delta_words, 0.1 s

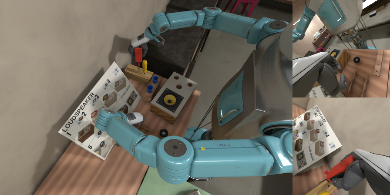R -44 657 658, -5 100 1, -100 -5 -5, 35, tips 15 19 124, 22 69 125, 3 70 125. L -47 731 262, 0 100 0, -83 0 -55, 5, tips 17 -33 107, 18 -61 108, 6 -44 74. Base. Camera 1734, 0 87 50, 100 0 0

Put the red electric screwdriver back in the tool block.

R left 11 down 6 away 14 cw 5 tipleft 1 close 15t503537487i499474490m501485494 L right 0 close 1t501500500i500500500m500500500
